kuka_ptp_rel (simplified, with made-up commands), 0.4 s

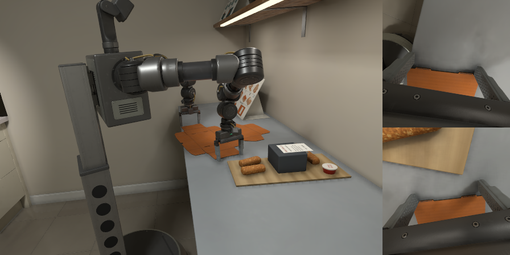R joints 94 35 -123 114 -65 -10 80, 443 -279 16, -1 -7 -100, -100 5 0, 109. L joints 93 31 -120 96 -64 -3 51, 525 279 16, 1 7 -100, 97 -24 0, 109. Torso joints 785. Base. Camera -137 -1092 490, 42 85 -31, 89 -46 -8

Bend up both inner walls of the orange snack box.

R: PTP_REL {A1 -1.43, A2 2.26, A3 0.92, A4 -0.93, A5 0.67, A6 -0.14, A7 2.23}
R: GRIP(109.3)
L: PTP_REL {A1 -1.34, A2 1.23, A3 1.20, A4 -1.54, A5 0.02, A6 0.41, A7 2.68}
L: GRIP(108.8)
